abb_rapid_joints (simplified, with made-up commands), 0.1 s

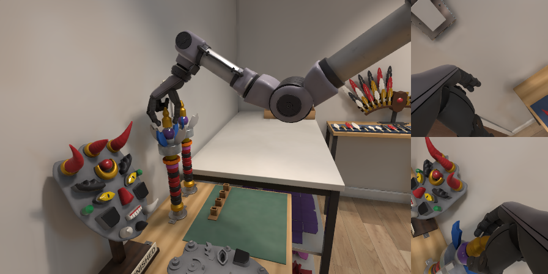R joints 45 13 79 30 -92 -28, 661 -318 348, 0 -1 -100, 86 51 -1, 35, tips 15 22 124, 23 72 125, 5 72 125, -11 40 66, -27 38 59. L joints 25 25 92 25 -80 1, 592 425 282, 0 0 -100, -100 0 0, 96, tips 15 12 123, 26 -105 124, 5 -106 125, -16 -106 122, -40 -102 103. Torso joints 650. Base. Camera 307 264 500, 35 -89 -30, -94 -34 -6
T_ROB_R: MoveAbsJ [44.9,13.2,78.7,30.0,-91.6,-27.6], v10, fine, tool0;
T_ROB_R: g_MoveTo 35.3;
T_ROB_R: Set_thumb [14.9,21.7,124.4];
T_ROB_R: Set_index [22.7,72.0,125.2];
T_ROB_R: Set_middle [5.0,71.9,125.3];
T_ROB_R: Set_ring [-11.3,40.1,65.9];
T_ROB_R: Set_little [-27.1,37.6,59.1];
T_ROB_L: MoveAbsJ [25.1,25.2,92.2,25.0,-80.1,1.0], v10, fine, tool0;
T_ROB_L: g_MoveTo 96.0;
T_ROB_L: Set_thumb [15.0,12.0,123.1];
T_ROB_L: Set_index [25.9,-105.4,124.4];
T_ROB_L: Set_middle [5.0,-106.2,125.3];
T_ROB_L: Set_ring [-16.1,-106.4,121.7];
T_ROB_L: Set_little [-39.7,-102.0,103.2];
Set_torso [650.1];
Set_base [0.0,0.0,0.0];

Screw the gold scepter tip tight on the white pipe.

T_ROB_R: MoveAbsJ [53.6,15.8,63.5,44.1,-98.8,-54.8], v800, fine, tool0;
T_ROB_R: Set_thumb [15.3,22.0,124.4];
T_ROB_R: Set_index [23.1,72.7,125.2];
T_ROB_R: Set_middle [5.0,71.6,125.3];
T_ROB_R: Set_ring [-11.5,40.1,66.0];
T_ROB_R: Set_little [-27.3,37.6,59.2];
Set_base [0.0,-0.2,0.0];
